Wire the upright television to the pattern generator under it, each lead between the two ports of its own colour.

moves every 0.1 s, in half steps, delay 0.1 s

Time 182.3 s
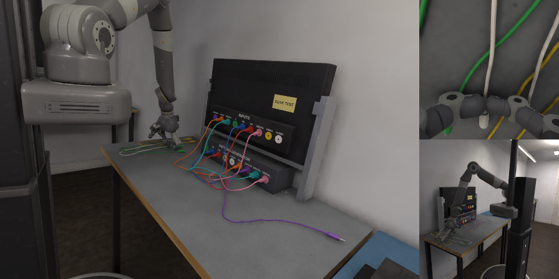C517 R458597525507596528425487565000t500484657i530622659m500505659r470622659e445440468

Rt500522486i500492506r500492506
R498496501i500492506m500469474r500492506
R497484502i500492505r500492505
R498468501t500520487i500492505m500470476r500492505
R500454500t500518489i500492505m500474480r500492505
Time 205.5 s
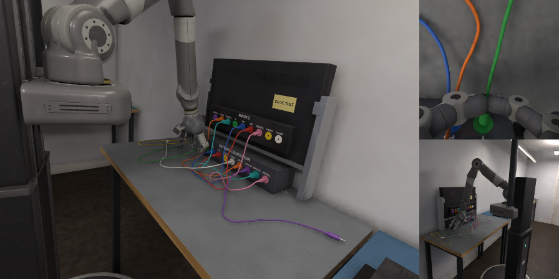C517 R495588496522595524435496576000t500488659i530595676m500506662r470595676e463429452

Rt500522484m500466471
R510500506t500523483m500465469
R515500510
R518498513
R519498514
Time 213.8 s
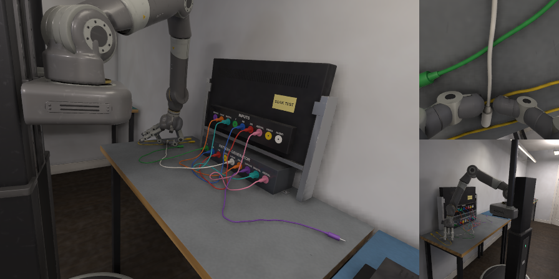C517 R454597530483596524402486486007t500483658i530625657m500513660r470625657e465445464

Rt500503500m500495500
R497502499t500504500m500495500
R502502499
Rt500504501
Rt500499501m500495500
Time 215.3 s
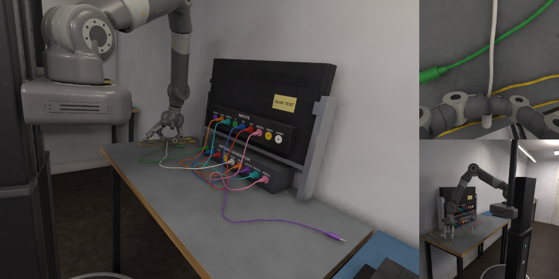C517 R457590527483596524402486486000t500488658i530606670m500507661r470604673e466439459

R511456491i500492505e493466479
R503474496i500493504m500482488e490478490
hold
Ri500498501r500503498
hold
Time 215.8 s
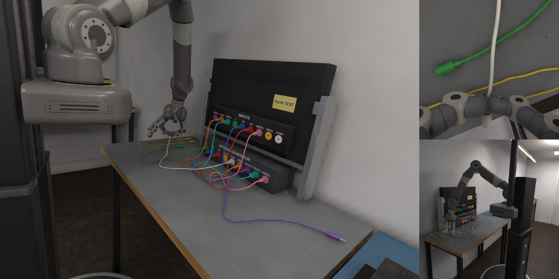C517 R459583526483596524402486486000t500488658i530597676m500507661r470605672e465434456

hold
R499482482500506500500
R499460462500514500500
R499442441502518499500
R498432430502522499500t500512493m500481487
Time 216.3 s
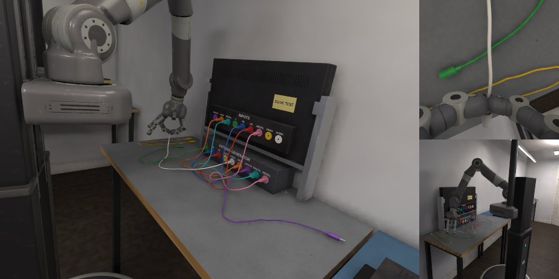C517 R458578520485596525401486492000t500488658i530597676m500507661r470605672e464429452

R498428426500524500500t500514491m500478484
R499428423500524500500t500516490m500475481
R504432420500524500500t500518488m500472478
R512438418500526500500t500520486m500469474
R521448415499526498500t500522484m500466471
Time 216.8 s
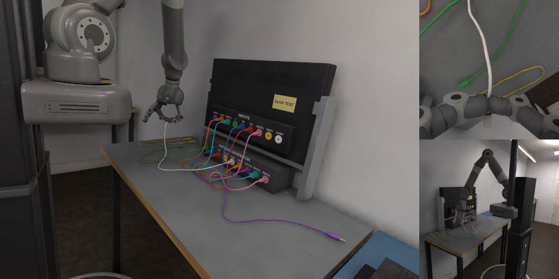C517 R459557497493595530402487518000t500488658i530597676m500507661r470605672e454406427

R528456411497526499500e456456424
R537464411498528501500e462464427
R546470413500528500500
R561476425499528498500
R574480440499528498500
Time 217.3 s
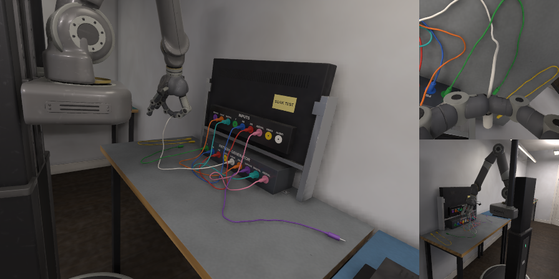C517 R471547473502595531411488543000t500489658i530597676m500507661r470605672e445396407

R583482443499526498500
R584484437499522498500
R567488443500518500500t500519487i500498500m500469476r500501499
R547492453500512500500t500516490i500498501m500474481
R539494460499510498500t500513491i500497501m500477484
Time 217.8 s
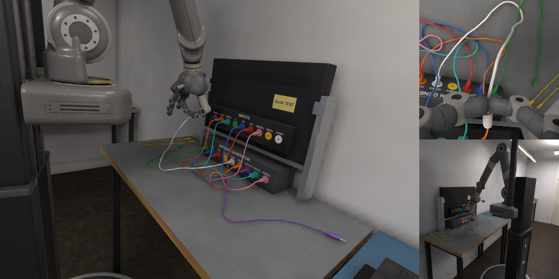C517 R491542458508595531420488559000t500488658i530595676m500507661r470603673e444395399

R541494454497510499500t500511493i500496501m500481487
R549492436499512498500i500498500r500505497
R556492419499512498500
R554492411499512498500i500502499r500506496
R549492416499512498500t500512492m500480486
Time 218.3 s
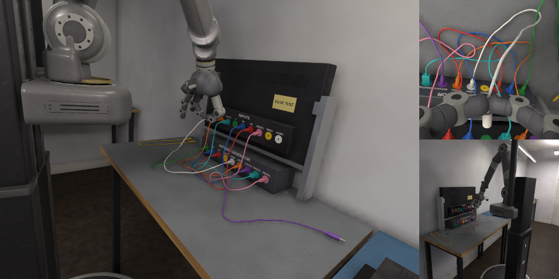C517 R503541442512595529426489567000t500488658i530593677m500507661r470605672e444394395

R557494425500512500500i500501500
R572496435498512501500t500513492m500478485
R587500450497510499500t500511493m500481487
R596504463499508498500
R600510479e572524510
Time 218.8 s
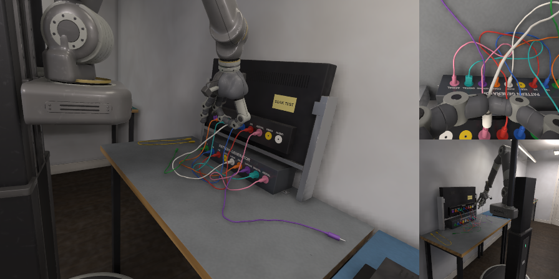C517 R522539424515595528433489574000t500488658i530594676m500507661r470603673e450396391

R600516495t500512492m500480486
R589526508499502498500
R573534512t500513492m500478485
R550536516t500515490m500475482
R530534518t500517488m500472478
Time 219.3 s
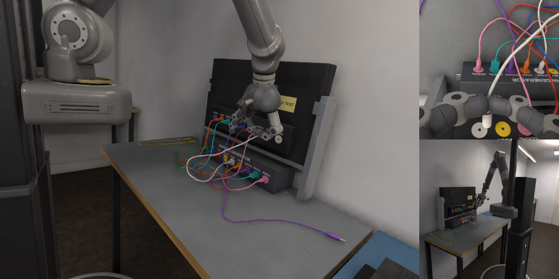C517 R547547424515595527435489575000t500488658i530594677m500507661r470603673e474406395

R512520514t500519486m500469475
R503506505m500470476
Rt500517488i500499500m500473479r500504498
Rt500514491i500496502m500477484r500502499
Rt500511493i500497501m500481487
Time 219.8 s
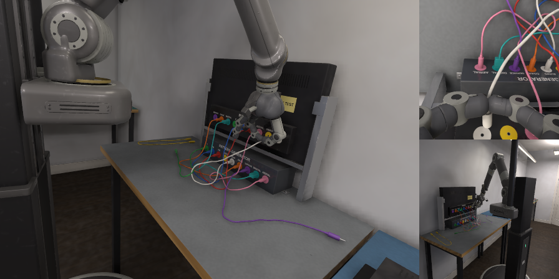C517 R549550425516595527435490575000t500488658i530593677m500507661r470605672e477408395

Ri500499500r500501499
Ri500502499
R501500502r500502499
R508498507496508505500r500499501
R517496511491516509500i500502499
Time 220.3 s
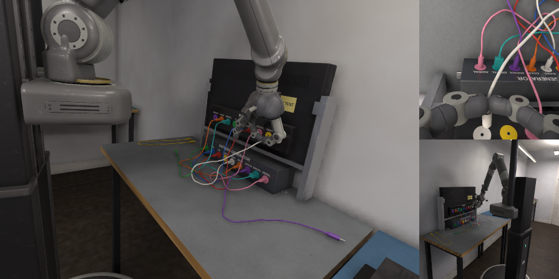C517 R550550426515595526437489577000t500488658i530593677m500507661r470607671e477408397

R521496518493512508500t500512492m500480486r500500499
R522500520t500514491m500477483
R518502513i500499500
R514504508t500511493i500499501m500481487
R509504509
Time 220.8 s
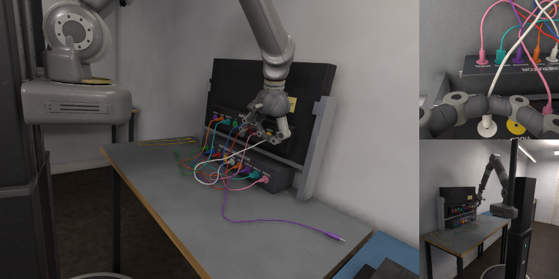C517 R555550430513597522442490581000t500488658i530594676m500507661r470601674e480411403

R509502509
R509498509501498497500
R509498509503496496500t500512492i500501499m500480486
R508498507t500514490m500477483r500507496
R508498507t500516489m500474480
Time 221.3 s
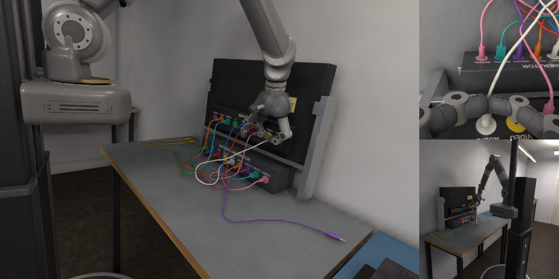C517 R556550431514596523440489580000t500488658i530594677m500507661r470601674e480411403

Rt500518487m500471477
Rt500520486m500468474
Rt500522484m500466471
Rt500520486i500501500m500469474
Rt500518488i500502499m500471478r500502498
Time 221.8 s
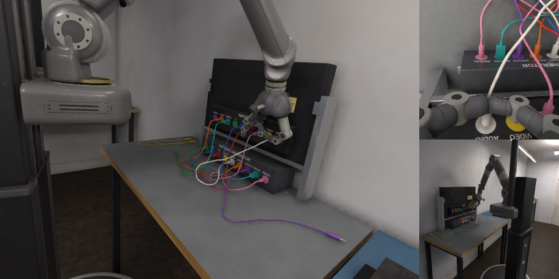C517 R556550431514596523440489580000t500489658i530595676m500507661r470607671e480411403

Rt500516490i500504498m500474481r500503498
Rt500514491i500505498m500477484r500505497
R510500506504496495500t500512493i500507497m500480487r500507495
R515500510507492492500t500509494i500508496m500484489r500506495
R521498513505494493500t500507495i500508496m500487492r500505496
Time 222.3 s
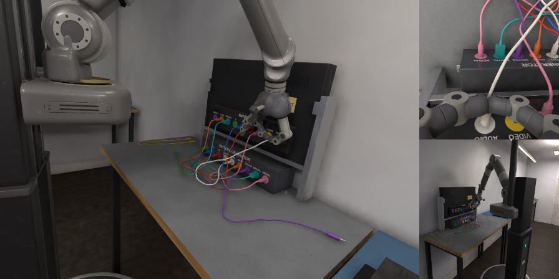C517 R556551432516595526438489578000t500488659i530603672m500507662r470611668e481411401

R523498517t500505497i500508495m500491495r500502499
R518500515t500504497i500508495m500492495r500501499
R515496515501498497500t500506497i500506496m500491495r500501499
Ri500504497r500503497
Rt500507496i500502498m500490494r500501499
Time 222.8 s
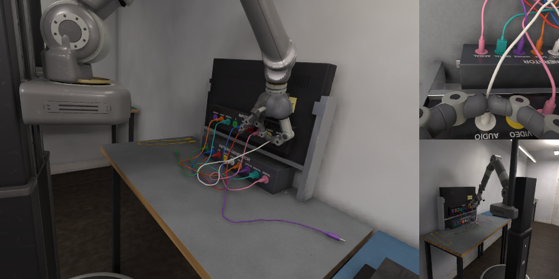C517 R558551432517595527437489577000t500487659i530613666m500507661r470614666e482412400

Rm500489494
R508496510t500508496m500488493
R499496503r500499501
R495496498t500509495i500499501m500487492r500499501
R492496498m500486492r500498501
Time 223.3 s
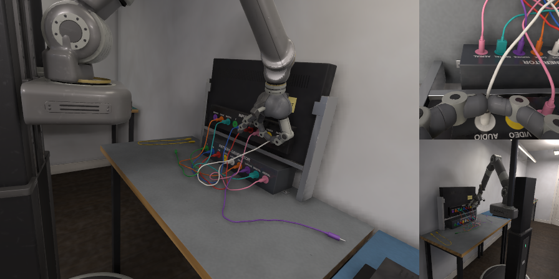C517 R557550432517595527437489577000t500487659i530614665m500507661r470614665e481411399

R494498497t500510494i500498501m500486491r500498501
Ri500498501m500485490
Rt500511494i500498501m500484490r500499501
Rt500511493i500499501m500483489r500499501
Ri500499501r500498501
Rt500508494i500502499m500488491r500501499
